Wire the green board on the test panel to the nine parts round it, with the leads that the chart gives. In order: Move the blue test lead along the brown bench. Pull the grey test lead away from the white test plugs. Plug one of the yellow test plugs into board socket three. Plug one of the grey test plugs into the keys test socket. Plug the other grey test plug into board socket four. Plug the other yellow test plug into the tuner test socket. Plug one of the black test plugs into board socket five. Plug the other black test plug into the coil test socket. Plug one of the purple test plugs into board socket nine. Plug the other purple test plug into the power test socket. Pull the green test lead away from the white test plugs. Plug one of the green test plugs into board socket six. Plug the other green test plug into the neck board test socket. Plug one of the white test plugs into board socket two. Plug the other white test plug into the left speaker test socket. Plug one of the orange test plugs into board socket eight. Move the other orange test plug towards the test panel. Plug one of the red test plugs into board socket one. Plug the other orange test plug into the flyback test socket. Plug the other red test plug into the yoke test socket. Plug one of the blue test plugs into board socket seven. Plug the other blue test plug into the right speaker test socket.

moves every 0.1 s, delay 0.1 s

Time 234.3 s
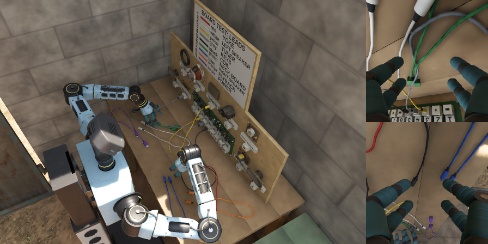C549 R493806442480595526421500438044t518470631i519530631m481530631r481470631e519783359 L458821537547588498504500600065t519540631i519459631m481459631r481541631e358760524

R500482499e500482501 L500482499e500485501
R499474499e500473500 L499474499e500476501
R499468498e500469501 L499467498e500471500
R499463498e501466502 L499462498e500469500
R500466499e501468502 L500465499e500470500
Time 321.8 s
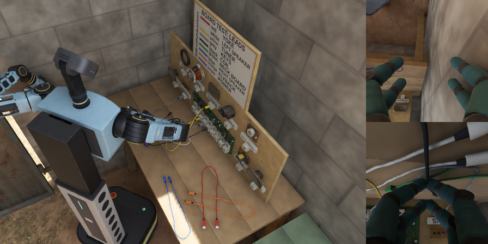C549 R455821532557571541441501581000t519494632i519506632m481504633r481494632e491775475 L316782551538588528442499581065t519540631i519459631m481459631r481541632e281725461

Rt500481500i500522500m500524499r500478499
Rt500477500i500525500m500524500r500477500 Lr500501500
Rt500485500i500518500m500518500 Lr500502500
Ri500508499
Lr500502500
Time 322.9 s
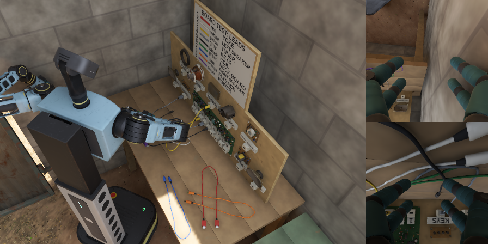C549 R455821532557571541441500581044t519470631i519530631m481530631r481470632e491775475 L316782551538588528442499581065t519540631i519459631m481459631r481541631e281725461

R501493499
R502487501499499501500
R504482503498498502500
R508478507496497505500
R512478511494495508500
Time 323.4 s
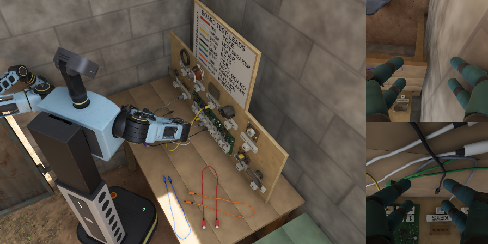C549 R455817532556572541440501580044t519470631i519530631m481530631r481470632e492774475 L316782551538588528442499581065t519540631i519459631m481459631r481541631e281725461

R517481517491493511500
R521484521488490514500
R524486524486489515500
R525487525486488516500
R524488524487489515500
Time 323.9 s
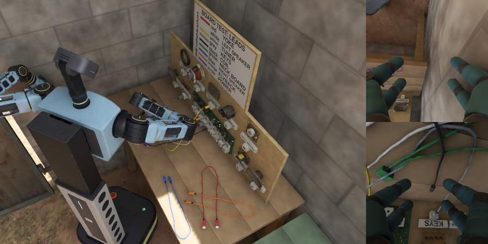C549 R462811539539585535432502573044t519470631i519530631m481530631r481470632e500767473 L316782551538588528442499581065t519540631i519459631m481459631r481541631e281725461

R520490521488490513500e511482500
R515491516491493510500
R511494511494495507500
R507496506496497504500
hold
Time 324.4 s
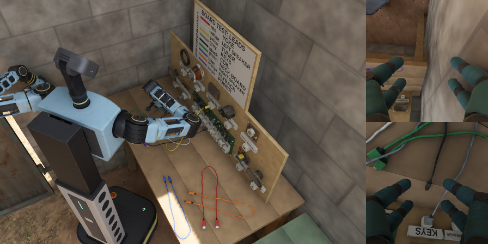C549 R468808546522594525424500565044t519470631i519530631m481530631r481470632e504761473 L316782551538588528442499581065t519540631i519459631m481459631r481541631e281725460

hold
hold
Lr500501499
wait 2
Re505487502
Re508475506 Lr500502500
Re510464508
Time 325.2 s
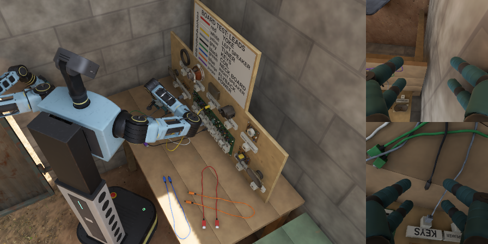C549 R469808547521595525423501564044t519470631i519530631m481530631r481470632e504760473 L316782551538588528442499581065t519540631i519459631m481459631r481541631e281725461

Re510458509
R500499499e507457510
Re505459509
hold
hold
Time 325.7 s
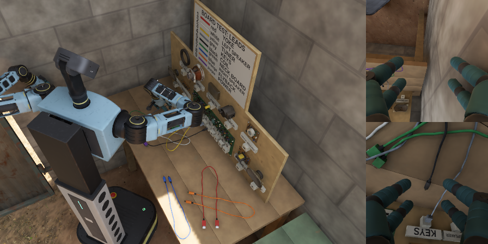C549 R469808547522594525423501564044t519470631i519530631m481530631r481470632e507745477 L316782551538588528442499581065t519540631i519459631m481459631r481541631e281725461

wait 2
Lr500501500
hold
Lr500501501
R501500499501500500500t500511500i500490500m500489500r500506499
R501501500502501499500i500489500
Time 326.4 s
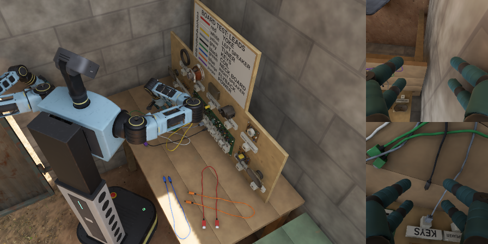C549 R469807547521595525423500564044t519470631i519530631m481530631r481470632e507741477 L316782551538588528442499581065t519540631i519459631m481459631r481541631e281725461

R501503501504502497500t500505500i500493500m500494500
R501505503507504494500t500503500i500495500m500496500r500505500
R502508504510506491500r500504500
R502511506513508488500r500504500 Lr500500499
R503513507515509486500t500503499i500497499m500496499e489509513
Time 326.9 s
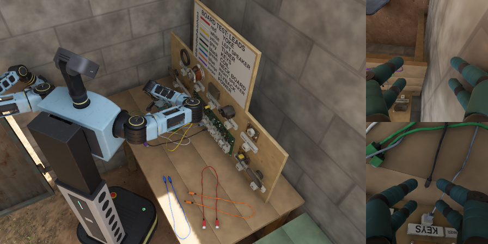C549 R469809548527592529426500567024t519480631i519520631m481520631r481477631e507742478 L316782551538588528442499581065t519540631i519459631m481459631r481542632e281725461

R503513508516510485500t500501500i500499500m500499500r500502500e485510517 Lr500499499
R503514508516510484500
R503514509515510483500t500499500
R505515510515509483500i500501500 Lr500501500
R508516512514509483500
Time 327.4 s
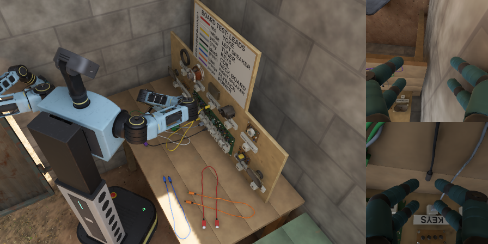C549 R471814552549577541435501576021t519482631i519519631m481519631r481480631e501747484 L316782551538588528442499581065t519540631i519459631m481459631r481540631e281725461

R511517513513509483500
R514517514512508485500
R514517513509506488500
R512516510506504492500
R509514506504502495500 Lr500502500
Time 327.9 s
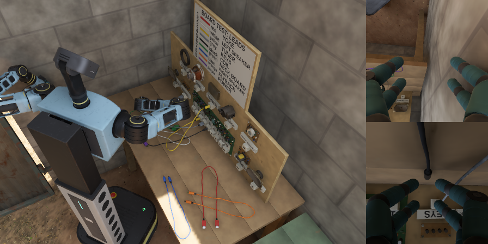C549 R476820557568558545444500583022t519481631i519519631m481519631r481480631e492754491 L316782551538588528442499581065t519540631i519459631m481459631r481540631e281725461

R505510503
R503506500
hold
hold
hold
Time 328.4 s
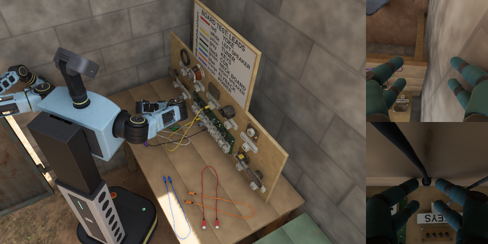C549 R478824559571553546446500584022t519481631i519519631m481519631r481480631e490757491 L316782551538588528442499581065t519540631i519459631m481459631r481541631e281725461

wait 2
R501502500t500504500i500496500m500494499r500504500
R502503500
Rt500504500m500495500r500504500
Rt500504500i500496500m500496500r500504500
Rt500505500i500495500m500496500r500504500
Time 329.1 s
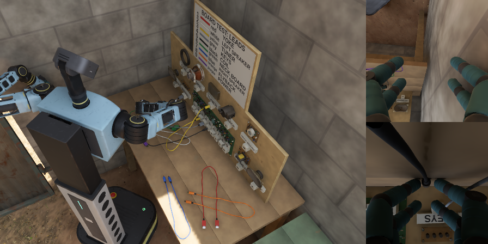C549 R478824559571553546446500584018t518484631i519518631m481514631r481484631e490757491 L316782551538588528442499582065t519540631i519459631m481459631r481541631e281725461

Rm500495500r500504500
Rt500505500i500495500r500504500
Rt500505500i500494500m500496500r500504500
Rt500505500m500496500r500504500
Rt500499500i500499499m500496500r500504500 Lr500501499
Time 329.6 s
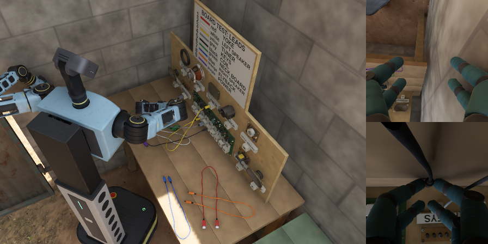C549 R478824559571553546446499584010t518491631i519517632m481508631r481490631e490757491 L315782551538588528442499581065t519540631i519459631m481459631r481541631e281725461

Rr500504500
Rr500504500
Rt500504499i500494499m500497499r500503499
Rt500507498i500489497m500492496r500507496 Lr500501500
R502501499
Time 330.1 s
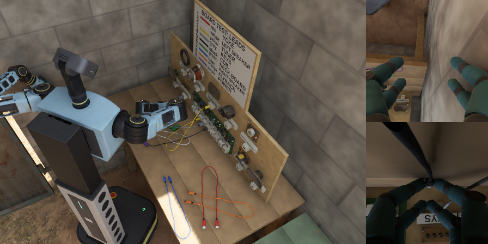C549 R478824559571553546446499584010t518491631i519517631m481506631r481493631e490757491 L316782551538588528442499581065t519540631i519459631m481459631r481541631e281725461

R502499499
R502496499
R502494499
R500490500499499500500t500504498i500491497m500494497r500505498
R497487500499497500500t500503499i500493498m500496498r500503499 Lr500502500
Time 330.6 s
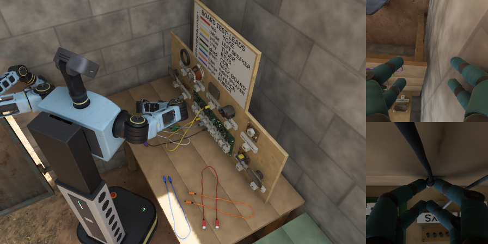C549 R479823559571553546446500584008t518492631i519516631m481505631r481493630e490756491 L316782551538588528442499581065t519540631i519459631m481459631r481541631e281725460

R493485501499494501500e506487501
R489486501499490502500
R484490502498486503500
R479495503497482503500 Lr500501500
R476498504497479503500
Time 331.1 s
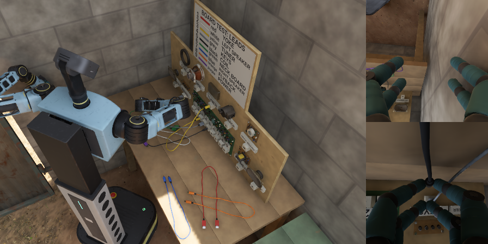C549 R476819560566555551438500579009t518491631i519516631m481505631r481492631e493752491 L316782551538588528442499581065t519540631i519459631m481459631r481541631e281725460

R474500505497478504500
R474501505496477504500
R474501505496477504500
R476500504496479503500
R478500503496481502500i500493498r500505498
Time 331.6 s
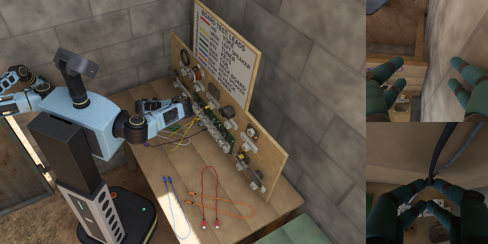C549 R464819563544561566417500555009t518491631i519516631m481505631r481492631e496749489 L316782551538588528442499581065t519540631i519459631m481459631r481541631e281725460

R484500502497486502500t500505498i500492498m500495498e503491500 Lr500501501
R489500502498490501500t500504498i500493498
R494500501499494501500i500494498m500496498r500504498
hold
Lr500499499
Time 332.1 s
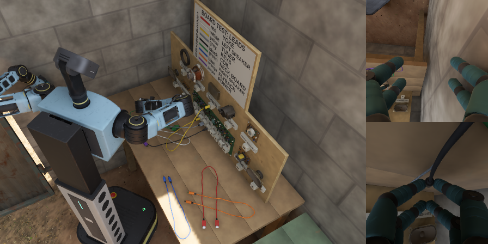C549 R458819564532564570409500541009t518491631i519516631m481505631r481492630e497746489 L316782551538588528442499581065t519540631i519459631m481459631r481542632e281725461

hold
hold
hold
R500501499
R500504500
R500508500
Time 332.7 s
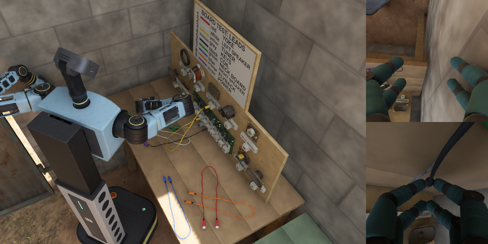C549 R458820564531564570409500540009t518492631i519516632m481505630r481492630e497746489 L316782551538588528442499581065t519540631i519459631m481459631r481540631e281725461

R501510501
R501510500 Lr500502500
R501508500
R500506499
R500504499
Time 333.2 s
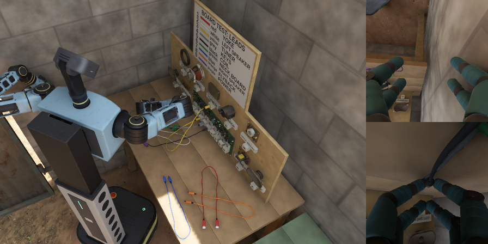C549 R459823565531564570409500541009t518492631i519516632m481505630r481492630e496748489 L316782551538588528442499581065t519540631i519459631m481459631r481541631e281725461

R500503499
R500502499
R500502499
hold
Lr500502499
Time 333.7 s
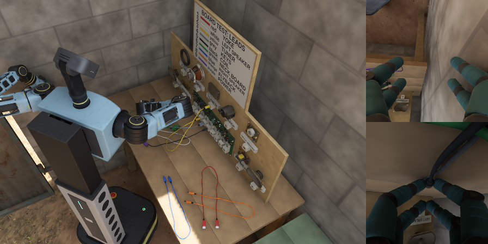C549 R458824565531564570409500540009t518492631i519516631m481505630r481492630e495749490 L316782551538588528442499581065t519540631i519459631m481459631r481541631e281725461

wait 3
Lr500502500
R500502498
hold
Lr500502500
hold
hold
R500500499t501507497i500488496m500491496r500508496
R500498499t501511495i500482492m500485492r500514493
R500494499t501513494i500479490m500482490r500517491
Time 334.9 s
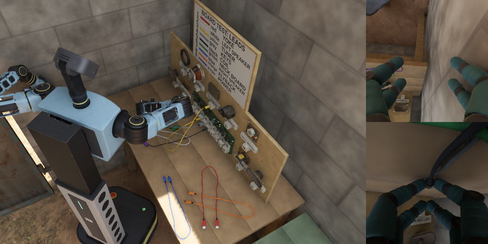C549 R458824565531564570409500540009t518492631i519516631m481505630r481492630e495749490 L316782551538588528442499582065t519540631i519459631m481459631r481542631e281725461

R501490499 Lr500501500
R501481499501501500500t500511495i500482493m500486493r500514493
R503472500501503500500t500507497i500488496m500492496r500509496
R505460501502507499500t500506498i500490497m500493497r500507497e504479502
R508450502502511499500i500489496r500508497
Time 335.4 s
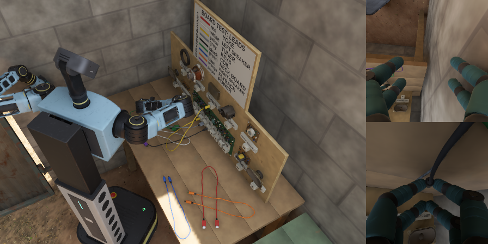C549 R459819565532564570409500541007t519492631i519515631m481504630r481493630e497747489 L316782551538588528442499581065t519540631i519459631m481459631r481542631e281725460

R511441504502516498500t500508497i500487495m500490495r500510496
R513435504503520498500t500509496i500485494m500488494r500512495
R515432505503522498500t500510495i500483493m500486493r500514493
R516431505503523498500t500511494i500481491m500484491r500515492e493474509 Lr500501500
R516431505503524497500t500512494i500479491m500483490r500517491e490474511 Lr500500499
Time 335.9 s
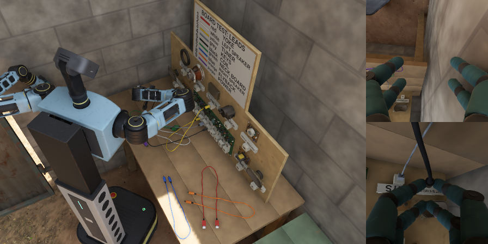C549 R463798566546561564419500559007t519492631i519515631m481504630r481493630e497738491 L316782551538588528442499581065t519540631i519459631m481459631r481542631e281725460

R517432505503524497500e485473513 Lr500500499
R518438507503523497500 Lr500500499
R521448508502521497500 Lr500501500
R525464511501517498500
R529479513501514498500
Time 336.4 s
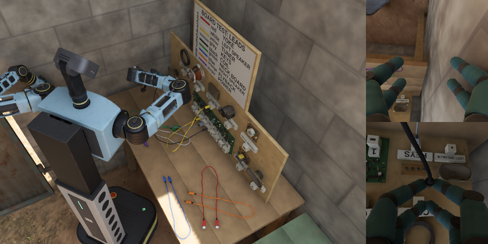C549 R470773569565558549440500580007t519492630i519515631m481504630r481493630e493728494 L316782551538588528442499581065t519540631i519459631m481459631r481540631e281725460

R531492515501510499500t500508496i500485494m500489494r500511494 Lr500502500
R530501514501507499500t500505498i500490497m500493497r500506497
R524504511t500507498i500488496m500491496r500509496
R517504507501503500500t500508497i500486495m500489495r500511495 Lr500502500
R510502503t500510496i500484494m500487494r500513494
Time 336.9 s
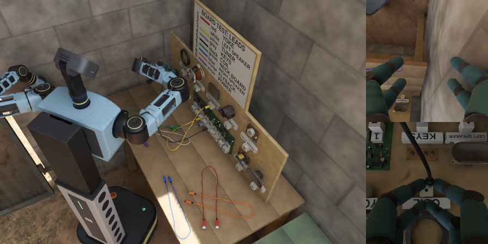C549 R482769574573556540452500588008t519492631i519515631m481505630r481493630e492728496 L316782551538588528442499581065t519540631i519459631m481459631r481541631e281725460

R505501501500501500500t500506497i500490496m500493496r500507497
hold
Lr500502500
Rm500493497
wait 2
Lr500501500
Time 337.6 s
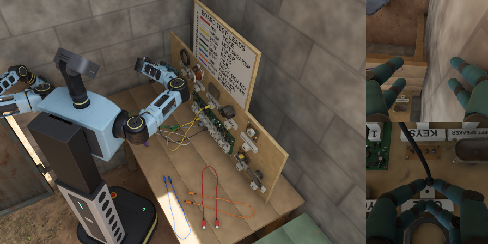C549 R484769576573556538453500589008t519491631i519515631m481505630r481493630e492728496 L316782551538588528442499581065t519540631i519459631m481459631r481542631e281725460

hold
hold
hold
hold
Lr500500499
hold
hold
Lr500501500
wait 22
Lr500502500
hold
hold
Lr500501500
hold
hold
hold
hold
hold
hold
hold
hold
Lr500500499
Lr500500499
Lr500500499
Lr500501500
hold
hold
hold
hold
Lr500502500
hold
hold
Rt500507497i500491497
Lr500501500
hold
hold
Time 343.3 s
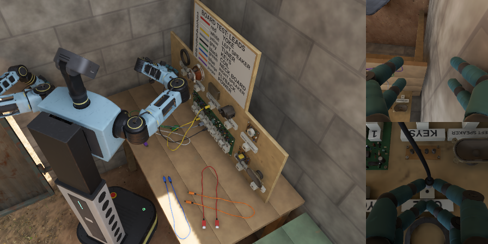C549 R484769576573556538453500588008t519491631i519515631m481505630r481493630e492728496 L316782551538588528442499581065t519540631i519459631m481459631r481541631e281725460

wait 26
Lr500501500
Lr500501500
Lr500499500
Lr500499500
hold
hold
Lr500501500
hold
hold
hold
hold
hold
hold
hold
Lr500501499
hold
hold
R503498499500499500500
R506496501500498501500 Lr500502500
